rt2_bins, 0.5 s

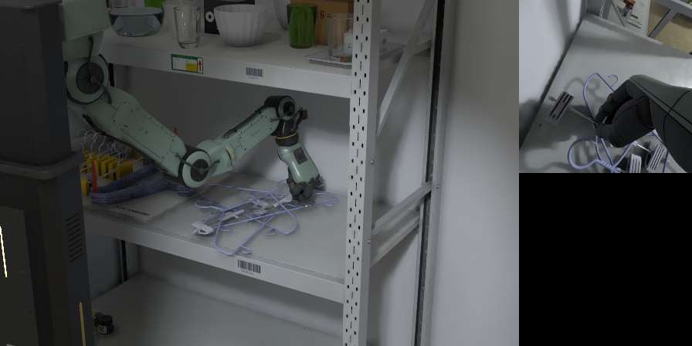R 728 -235 43, 31 35 -88, -29 -85 -44, 3, tips 19 42 148, 30 63 149, 7 65 150, -13 52 67. Base. Camera -1274 -1101 901, 84 41 -35, 44 -90 -1

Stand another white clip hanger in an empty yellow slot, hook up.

0 115 119 167 146 69 101 255 128 128 128 128 128 128 128 128 128 128 128 128 128 128 128
